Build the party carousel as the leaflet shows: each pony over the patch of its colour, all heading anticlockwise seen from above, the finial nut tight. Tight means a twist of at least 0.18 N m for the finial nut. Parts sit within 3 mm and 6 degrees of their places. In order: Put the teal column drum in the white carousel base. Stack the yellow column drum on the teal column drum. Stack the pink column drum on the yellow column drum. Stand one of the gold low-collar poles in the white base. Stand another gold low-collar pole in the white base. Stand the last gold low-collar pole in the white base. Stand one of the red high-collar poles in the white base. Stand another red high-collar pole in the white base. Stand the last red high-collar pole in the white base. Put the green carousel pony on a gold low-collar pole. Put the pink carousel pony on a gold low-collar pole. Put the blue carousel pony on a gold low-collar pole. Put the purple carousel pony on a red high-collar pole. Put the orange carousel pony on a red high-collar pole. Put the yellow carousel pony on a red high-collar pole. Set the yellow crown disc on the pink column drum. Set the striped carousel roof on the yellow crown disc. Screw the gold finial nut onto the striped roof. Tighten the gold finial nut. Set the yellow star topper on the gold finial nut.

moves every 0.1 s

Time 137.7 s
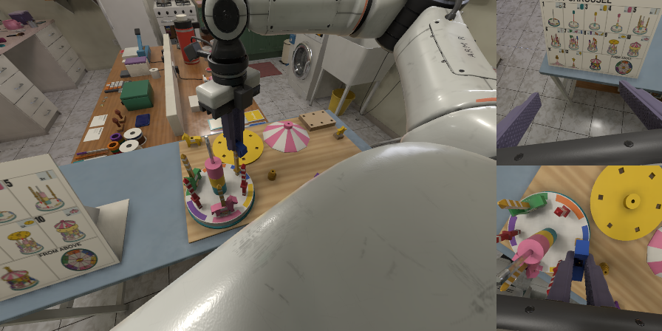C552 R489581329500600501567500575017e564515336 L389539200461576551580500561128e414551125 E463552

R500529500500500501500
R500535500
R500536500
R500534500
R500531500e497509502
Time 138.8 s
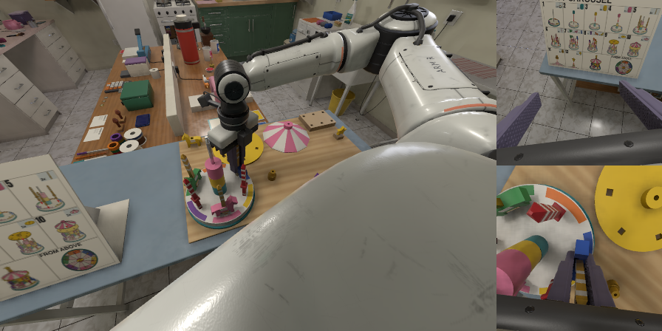C552 R489605329499600501567500575017e563525339 L389540200461576551579500561128e414551124 E463552

hold
R500500500
hold
hold
hold
hold
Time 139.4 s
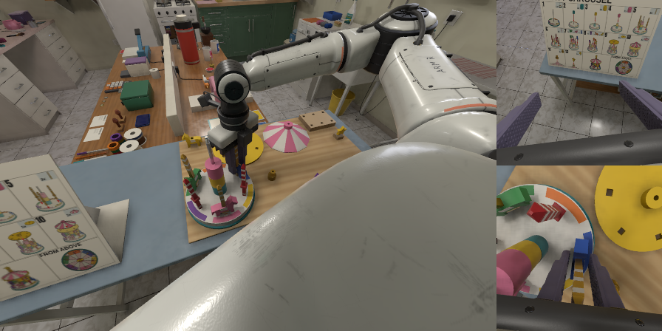C552 R489605329499600501567500575031e563525339 L389540200461576551579500561128e414551124 E463552

hold
hold
R500491500
R500480500
R501465499
R502451498500499500500
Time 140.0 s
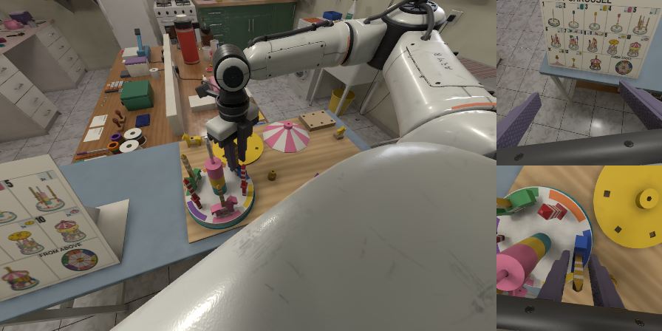C552 R489597329499600501567500575031e565522338 L389540200461576551579500561128e414551124 E463552

R505442497500496500500e506476493
R509441495500493500507
R515447490500489500500
R521458486501484500500
R528478482501479500500
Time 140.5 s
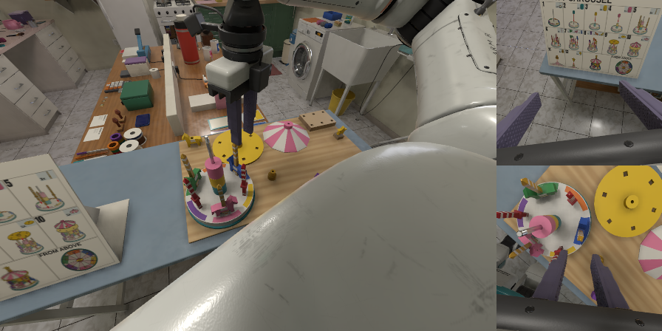C552 R496568325497600502553500585038e571513334 L389539200461576551580500561128e414551125 E463552

R533497479500475501500
R538513479500472501500
R542522480500470501500
R544525485500468502500
R545524492499468502500
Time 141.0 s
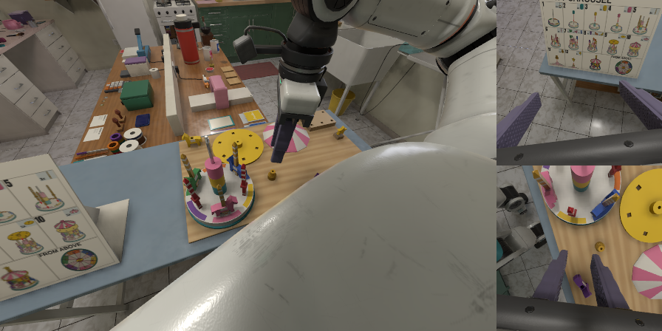C552 R517574315493600501502499600038e594524325 L389539200461576551580500561128e414551125 E463552

R546524499499468501500
R546524506499468501500
R547527510499469502500
R546530513499470502500e531527449
R539536512500474501500e522522457
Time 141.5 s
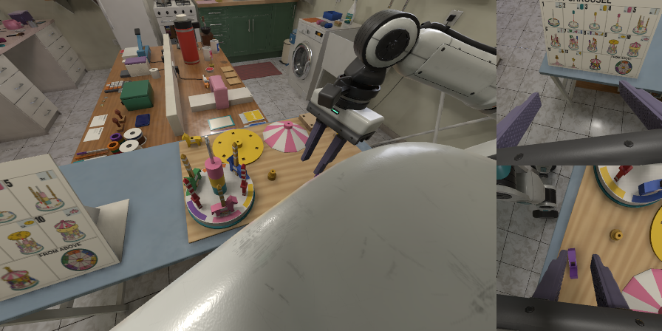C552 R542588318490599493447500585038e617541300 L389540200461576551580500561128e414551125 E463552

R529539510500480500500e513514469
R516533505500489499500
R506522503501496500500
R502512501501499500500
hold
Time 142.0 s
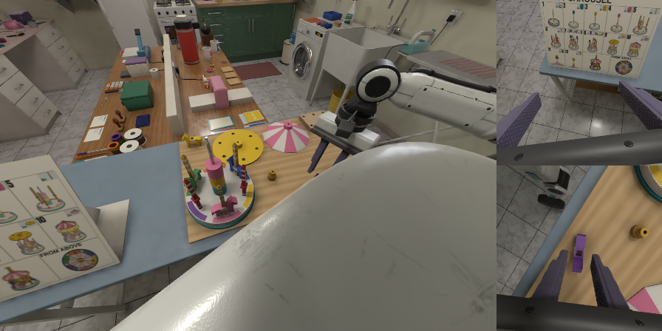C552 R550603321491599491432500573038e621545290 L389540200461576551580500561128e414551124 E463552

hold
hold
hold
R499506500
R499514500
R500524500
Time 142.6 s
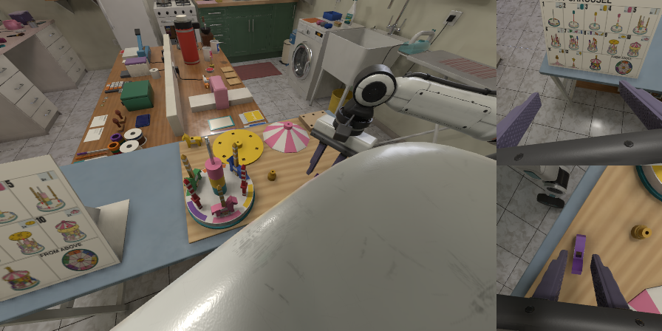C552 R550606321491599491432500573038e621544290 L389540200461576551579500561128e414551124 E463552

R500529500
R500524500
R500516500e499501501
R500508500501500500500e499503500
hold
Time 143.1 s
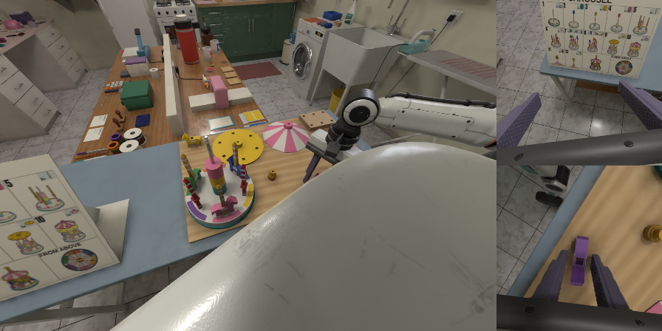C552 R550617321491599492432500573038e621543290 L389540200461576551579500561128e414551124 E463552

hold
R500500500500500500462
hold
hold
hold
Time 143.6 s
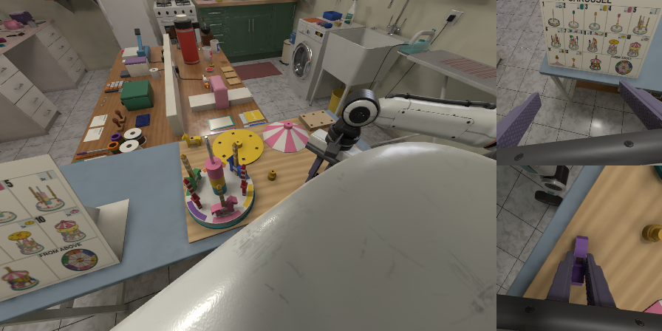C552 R550617321491599492432500573017e621543290 L389540200461576551580500561128e414551124 E463552

hold
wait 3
R500490500
R499478499
R498462499500501500500
R496448498500502500500e496502508
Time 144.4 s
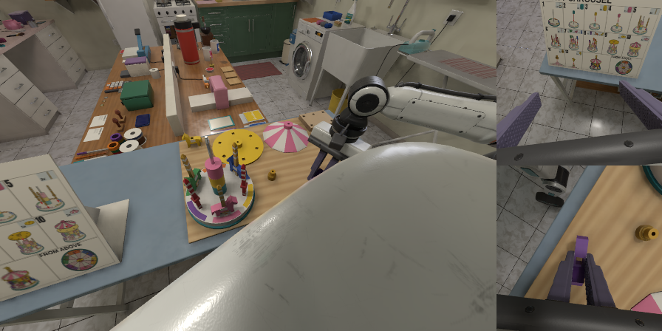C552 R549607320491599493432499573017e622544290 L389540200461576551579500561128e414551124 E463552

R492439495499504500500e492501518
R487437492499506500500e489496527
R479440487499510499500
R471446482499515499500
R460459475499521500500
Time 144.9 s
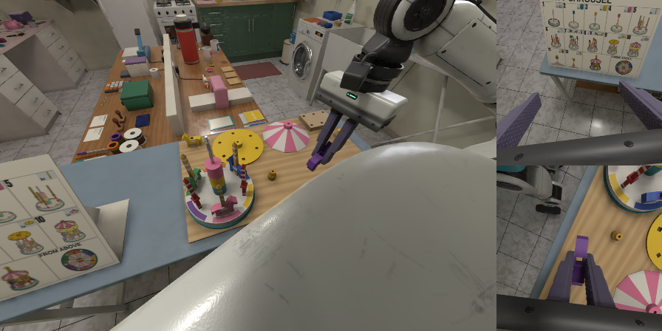C552 R540575315490599495445499583017e614538305 L389539200461576551579500561128e414551124 E463552

R450473470499526501500
R443484469498529501500
R439490472498531501500e441454543
R436493477499532501500e432450535
R435493484499532501500
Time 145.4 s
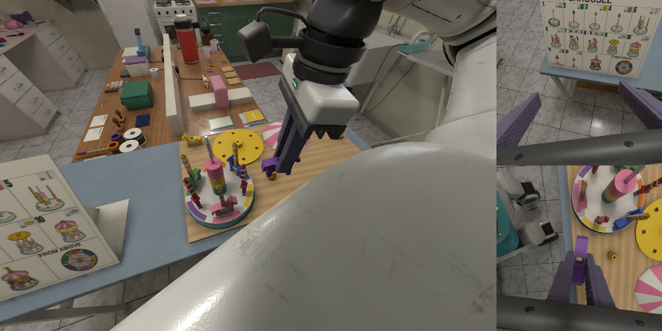C552 R511566300489599501496499600017e585515328 L389540200461576551579500561128e414551124 E463552

R433493491499532502500
R432494497500532502500
R433496501500531501500
R435500504500529501500e439479494
R444511505500525502500e449488492
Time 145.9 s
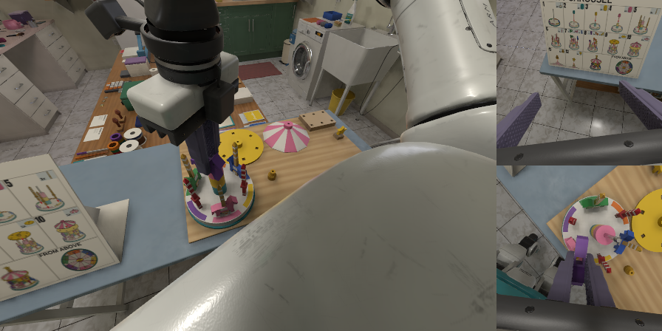C552 R476564299491599506550499586017e547499331 L389540200461576551579500561128e414551125 E463552

R456520505501520502500
R473523504501512502500
R488520502500505501500
R497512501
hold
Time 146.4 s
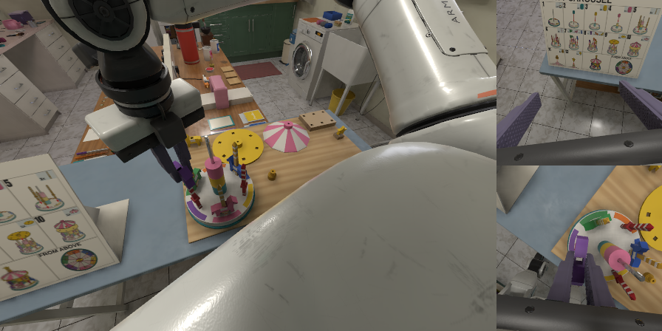C552 R463573300491599508566500575017e535500330 L389539200461576551579500561128e414551124 E463552

R500501500
hold
hold
R500502500500500501500
R499503500501501501500
R500504500
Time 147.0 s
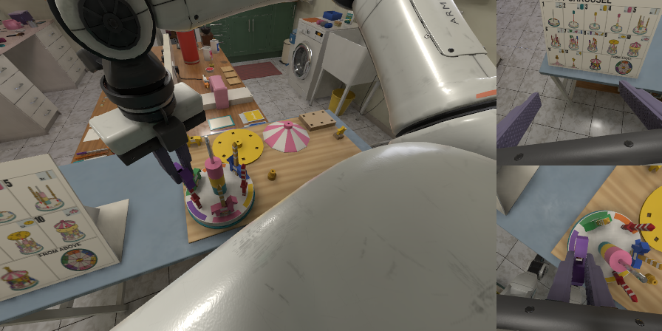C552 R463574300490599509567500574017e535500330 L389539200461576551579500561128e414551124 E463552

R500505500500500500500
R500506500
R500506500
R500506500
R500506500
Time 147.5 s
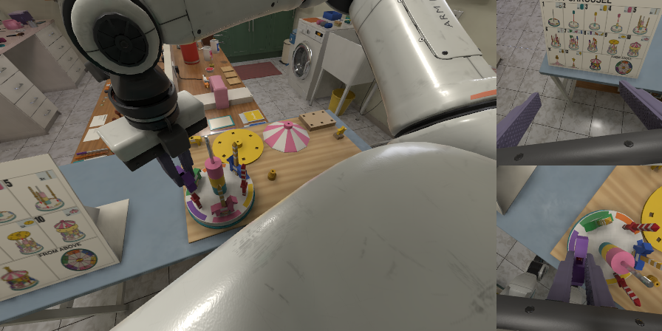C552 R463577300491599509567500574017e534501331 L389539200461576551579500561128e414551125 E463552

R500505500
R500503500
hold
hold
R500505500
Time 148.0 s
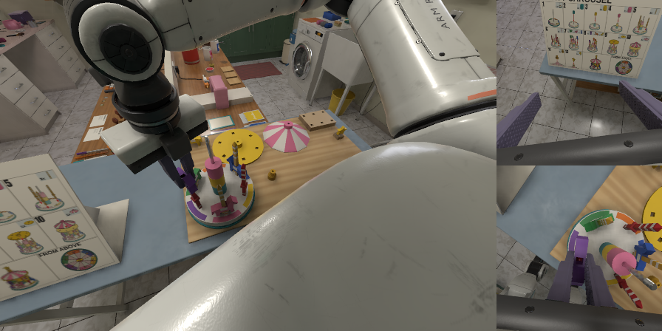C552 R463578300490599509567500574017e534502331 L389539200461576551579500561128e414551125 E463552

R500511500
R500521500
R500529500e494509503
R500533499e493510503
R500531499
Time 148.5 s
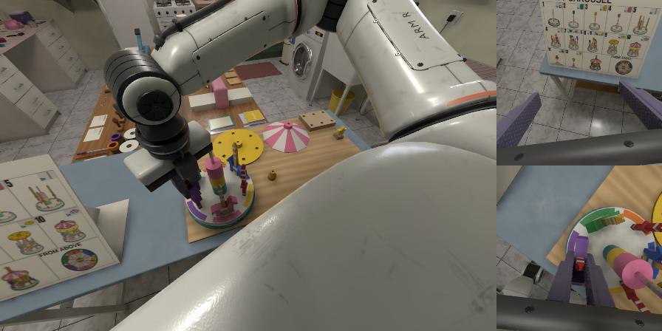C552 R463593300491599508567500574017e531507333 L389540200461576551579500561128e414551124 E463552

R500523500
R501514500
R500506500
R500502500
hold
hold
R500500500
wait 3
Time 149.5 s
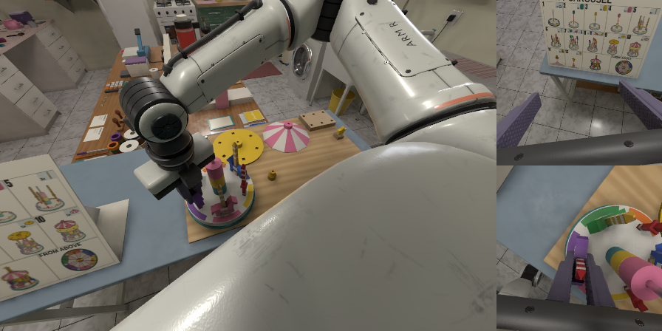C552 R463598300490599509567500574017e530510334 L389540200461576551579500561128e414551124 E463552

R500500500500500500514
hold
hold
hold
hold
hold
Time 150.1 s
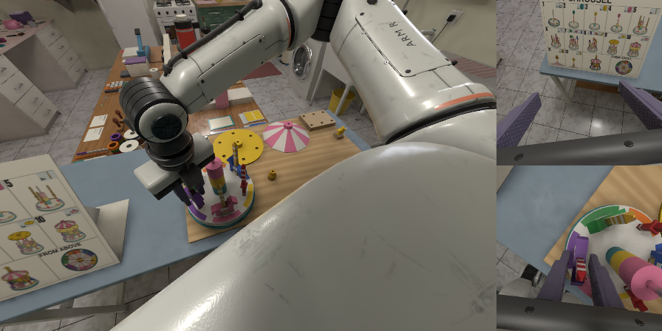C552 R463598300490599509567500574031e530510334 L389540200461576551579500561128e414551124 E463552

hold
hold
R500491500
R500480501
R501464501
R502450502500501500500
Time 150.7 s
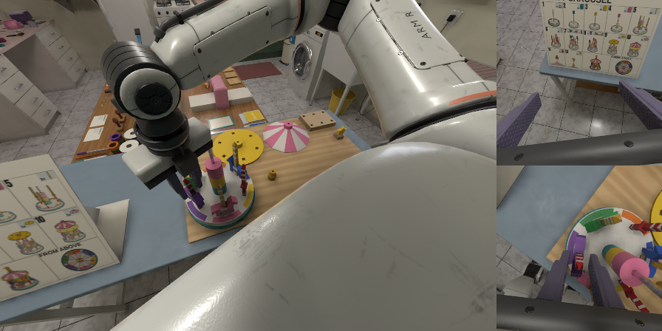C552 R463586300490599509567500574031e532506333 L389540200461576551580500561128e414551124 E463552

R504441503500502500500e515474491
R506437505500503499500e517473490
R511437509500505499500e519477490
R516440513500508499507e522481491
R524446520499512499500e528485493
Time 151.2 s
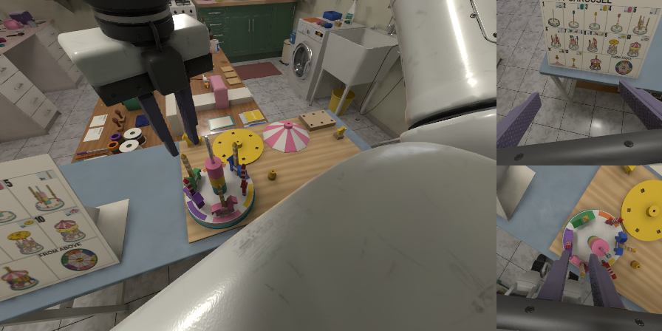C552 R469553305491599509574500567031e543494328 L389539200461576551580500561128e414551125 E463552

R533454526499516499500
R541470532499519499500
R547487537499522499500
R550505540499523498500e546516502
R550517539499523498500e546521501
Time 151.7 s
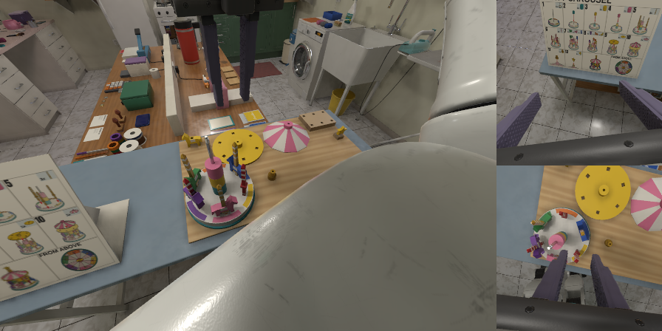C552 R493544324496600509594501535038e565496328 L389539200461576551580500561128e414551124 E463552

R550524537499524499500e545526500
R551526534499524499500e545530497
R553527530499523499500e543532493
R555527526499523499500e543534489
R556527521499524499500
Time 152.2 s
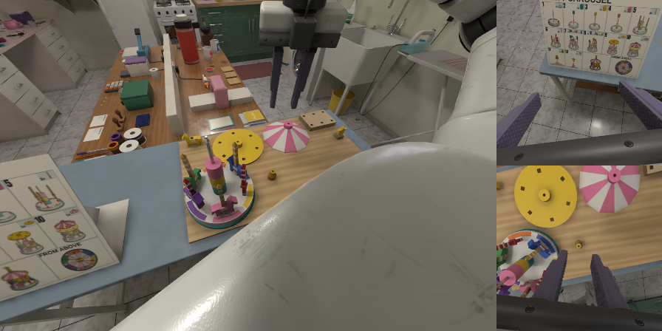C552 R522558340500600507600501491038e590513325 L389539200461576551580500561128e414551124 E463552

R557528517499524499500
R558528513499524499500
R557527509499524499500
R551523504499521499500
R545520501500518500500
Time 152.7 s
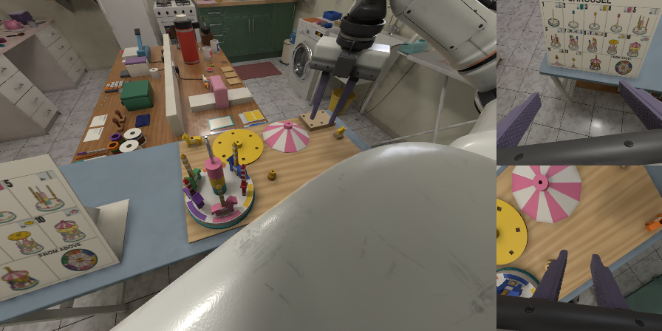C552 R551572345501600503587500451038e609535312 L389540200461576551580500561128e414551124 E463552

R544519500500517500500e521523470
R550522496499519499500e523518462
R556524493499521500500e523514454
R558525492499522500500e524505446
R557526492499521500500e520492446
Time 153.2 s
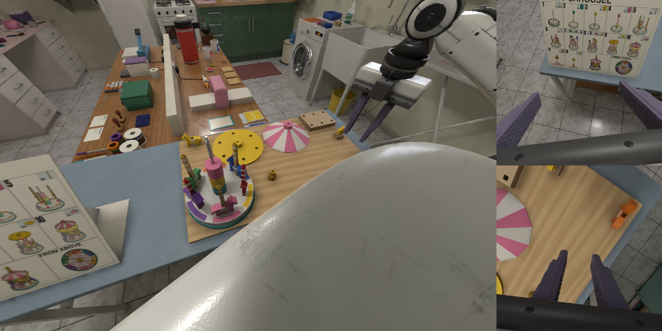C552 R580585342501600501562500422038e622544289 L389540200461576551580500561128e414551124 E463552

R555527491499520500500e516481447
R552527492500520500500e511477453
R549527493500519500500e506485463
R542528494500516500500
R527524496500510500500
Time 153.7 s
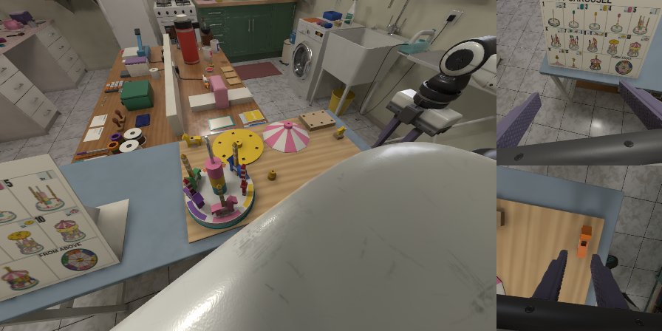C552 R606600338500600500533500406038e627536268 L389539200461576551579500561128e414551124 E463552

R513518498500504500500
R504510499
hold
hold
hold
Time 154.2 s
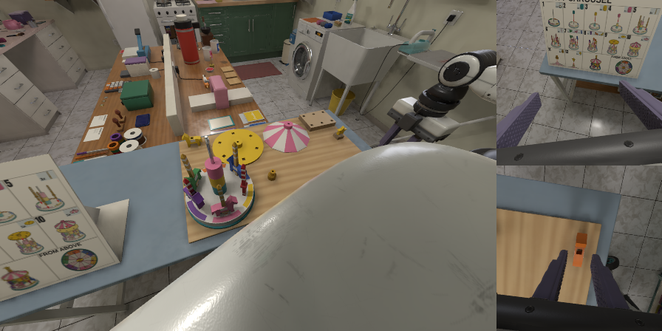C552 R607603338500600500531500405038e627537266 L389540200461576551580500561128e414551124 E463552

R500506500
R500513500
R500523500
R500528500e500507499
R500524500e500506500
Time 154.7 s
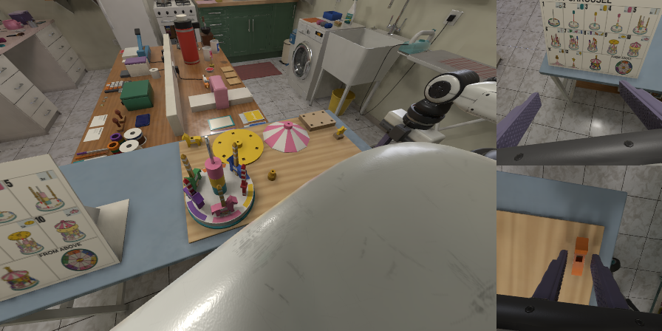C552 R608614338500600500532500405038e627538266 L389540200461576551580500561128e414551124 E463552

R500516500501500500500
hold
R500502500
hold
R500500500500500500462
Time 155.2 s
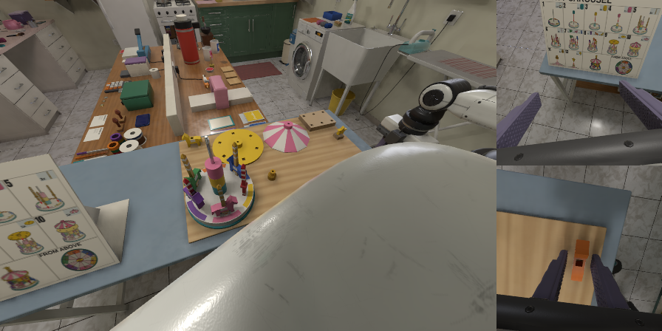C552 R608617338500600500532500405038e627539266 L389539200461576551579500561128e414551124 E463552

hold
hold
hold
hold
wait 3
R498492500
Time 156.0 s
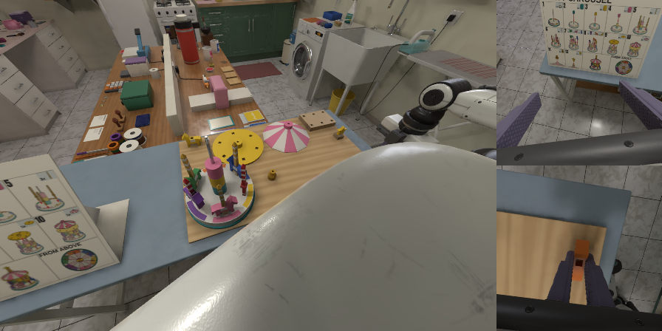C552 R608616338500600500532500405017e627539266 L389539200461576551579500561128e414551124 E463552

R494484501500497500500
R481477504500487500500
R466473506499478500500
R456472508499471500500e498499525
R451474509500468500500e496501531
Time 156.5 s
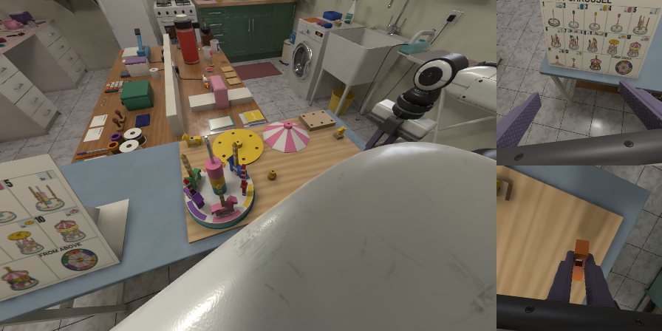C552 R594604340500600500558500419017e626537272 L389540200461576551579500561128e414551124 E463552

R449477509500467500500e493499537
R449479509499467500500e492498539
R448480509499467501500e488498542
R449481509500467501500e484499543
R449481507500467500500
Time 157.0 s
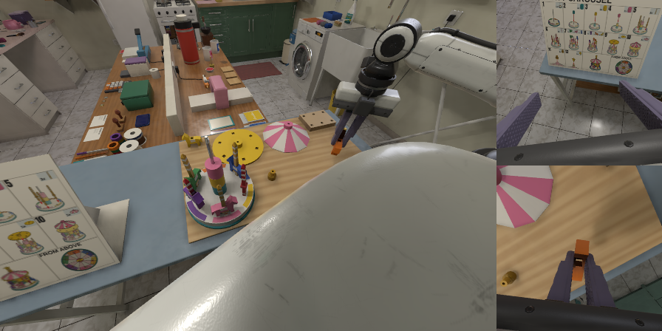C552 R566592345500600500595500468017e620536294 L389540200461576551579500561128e414551124 E463552

R449481505500467500500
R449480504500467501500
R449480502500467501500
R450481500500467500500
R450481498500467500500
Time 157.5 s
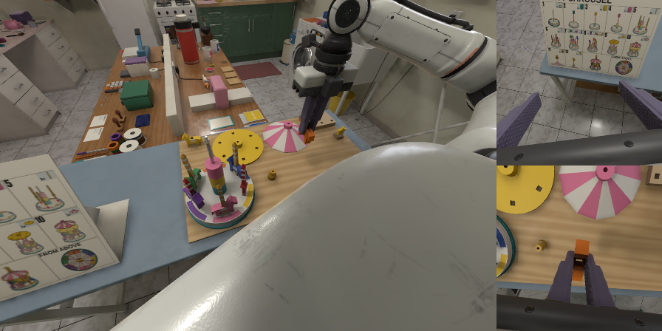C552 R539582347501600500595499530017e605534317 L389539200461576551579500561128e414551124 E463552

R449481496500467500500
R449481495500467500500e459487530
R450480493500467501500e457486526
R450480491500468501500
R450481489500468501500
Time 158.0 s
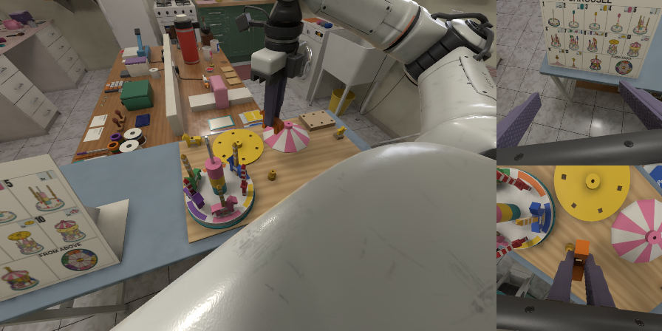C552 R511571343501600500559499581017e581528333 L389540200461576551579500561128e414551124 E463552

R449482489500467501500e454479514
R450484488500467500500e456471508
R450486488500467500500e455476505
R450492487500467501500e454487504
R452499488500468501500e457486500
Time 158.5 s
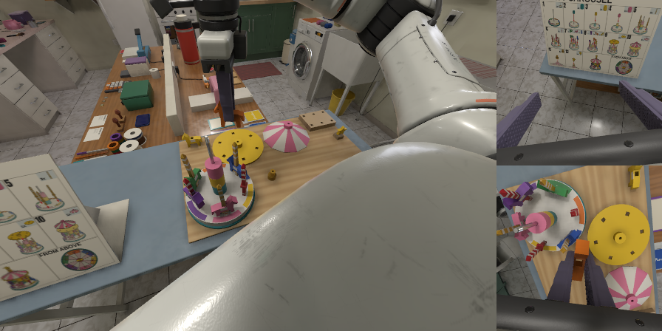C552 R484563337501600500500500600017e555517338 L389540200461576551579500561128e414551124 E463552

R460511490500473501500e466493499
R469520492500480501500e475503500
R482524496500489501500
R494522499500495501500
R499513500
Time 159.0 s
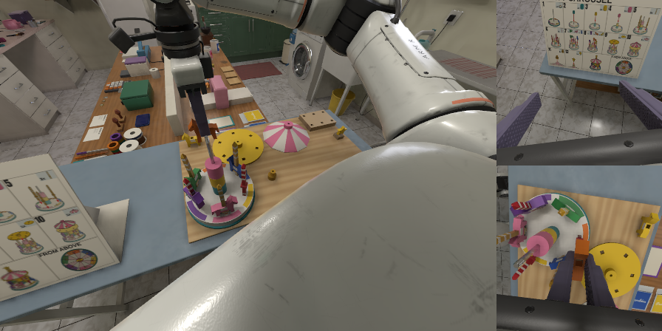C552 R470572333501600500469500595017e543517338 L389539200461576551579500561128e414551124 E463552

hold
hold
hold
R501500500
R502500500500501500500
R501502500
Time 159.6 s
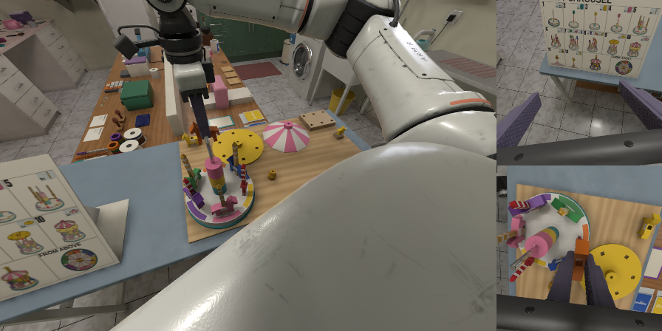C552 R470573333500600500469500595017e544518338 L389539200461576551580500561128e414551124 E463552

R500504500
R500506500
R500506499
R501506499
R500506500
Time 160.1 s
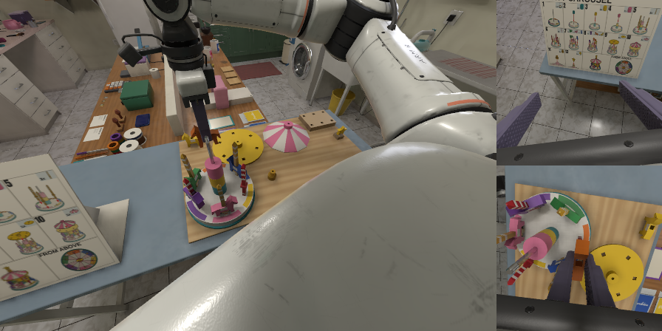C552 R470576333500600500469500595017e544520339 L389539200461576551579500561128e414551124 E463552

R500505501
R500503500
R500501500
hold
hold
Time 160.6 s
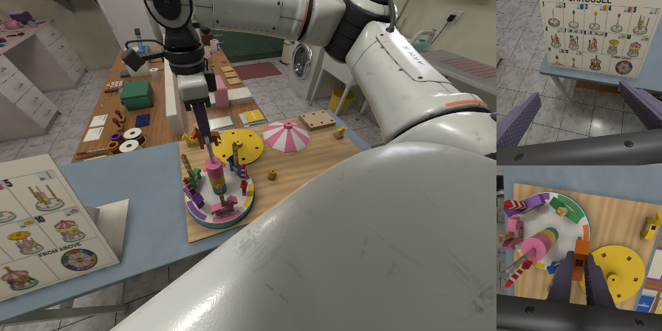C552 R470578333500600500469500595017e544520339 L389539200461576551579500561128e414551124 E463552

R500505500
R500512500
R500521500
R500529500
R500533500
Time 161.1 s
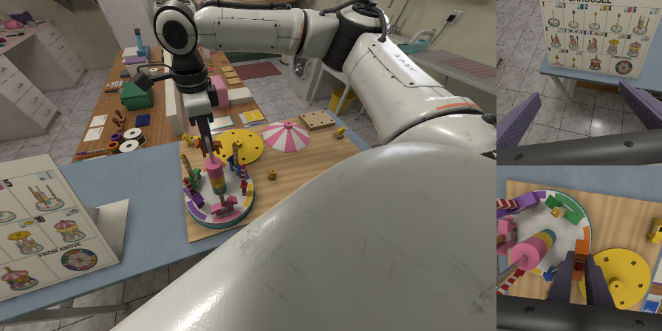C552 R470588333500600500469500595017e544524340 L389539200461576551579500561128e414551124 E463552

R500531500500500501500e503512502
R500523500e502507501
R500514500
R500506500
R500502500
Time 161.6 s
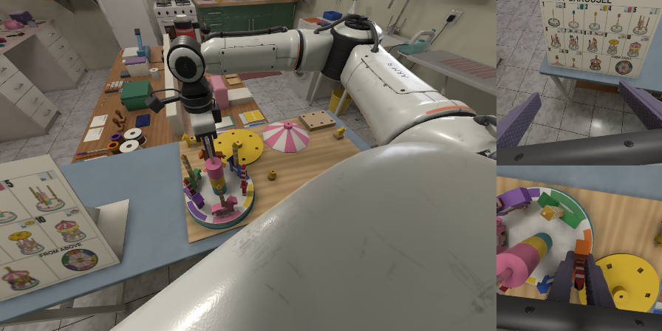C552 R470597333500600500469500595017e545529340 L389540200461576551579500561128e414551124 E463552

hold
hold
R500500500500500500514
hold
hold
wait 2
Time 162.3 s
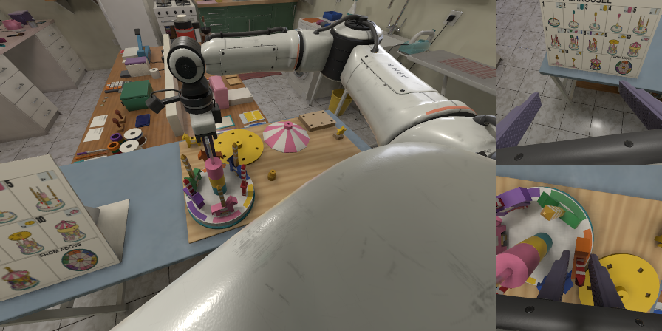C552 R470598333500600500469500595031e545529340 L389540200461576551579500561128e414551124 E463552

hold
hold
hold
hold
R500491500
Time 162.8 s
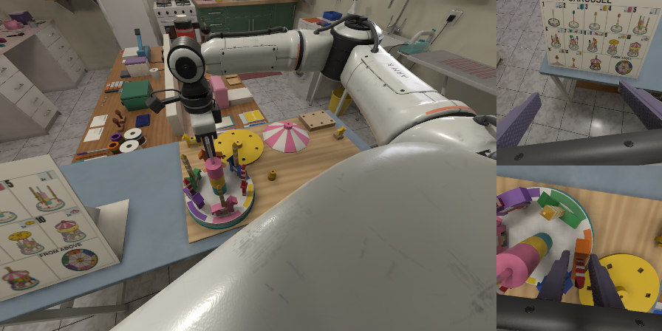C552 R470597333500600500469500595031e545529340 L389540200461576551579500561128e414551124 E463552

R500480500
R500464501
R500450502
R500441505e497473495
R499440509499500501507e496472494
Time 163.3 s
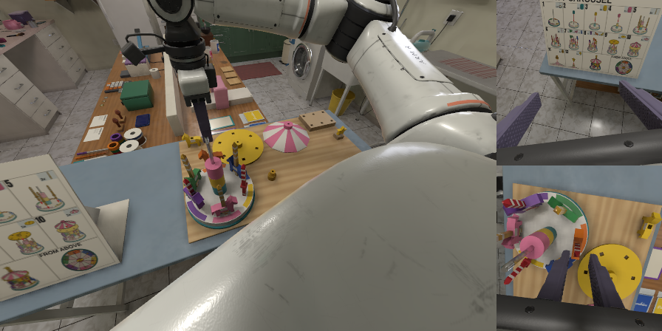C552 R470573335499600500469500595031e545520339 L389540200461576551579500561128e414551124 E463552

R499449515499501502500
R499463522499501502500
R498485529499502503500
R496506535499502504500
R491525542499502505500
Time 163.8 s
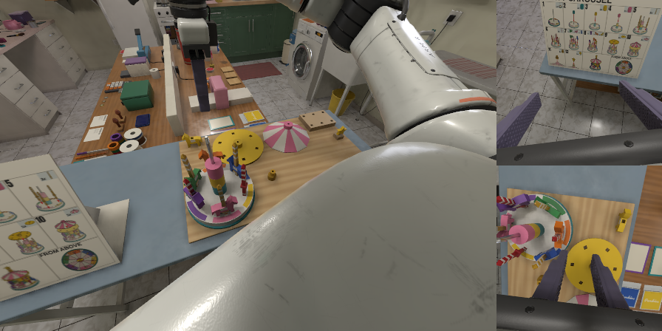C552 R468563350493600497472501596038e544516338 L389540200461576551580500561128e414551124 E463552

R484536545499503506500
R474540541499503507500e485518502
R464541534499503507500
R458540527500503507500
R457542522500503506500
